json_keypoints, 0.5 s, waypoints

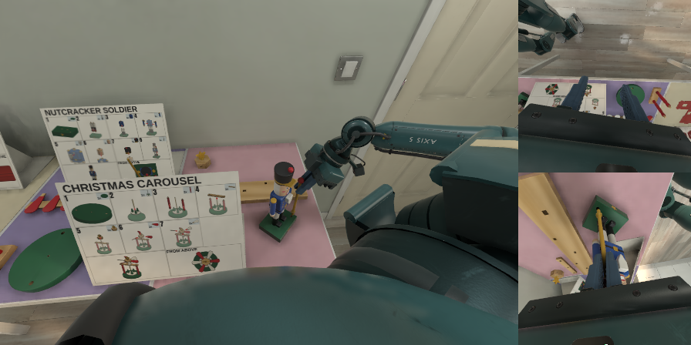R 316 -331 178, 22 44 -87, -90 44 0, 7. L 285 338 378, 1 -1 -100, 64 76 0, 55. Base. Head -34 47. Camera 96 -44 606, 57 -38 -73, -56 -83 0
{"right": {"points": [290.0, -383.6, 282.0, 328.4, -336.5, 177.7, 304.4, -324.7, 177.6]}, "left": {"points": [283.7, 338.6, 498.2, 309.0, 366.2, 378.2, 261.0, 309.2, 378.1]}, "base": [0.0, 0.0, 0.000], "head": [-0.590, 0.816]}

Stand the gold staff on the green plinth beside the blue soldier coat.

{"right": {"points": [290.7, -380.0, 269.7, 326.6, -332.7, 164.9, 308.2, -323.6, 164.7]}, "left": {"points": [283.8, 338.6, 498.0, 309.1, 366.3, 378.0, 261.0, 309.2, 377.9]}, "base": [0.0, 0.1, 0.000], "head": [-0.587, 0.816]}
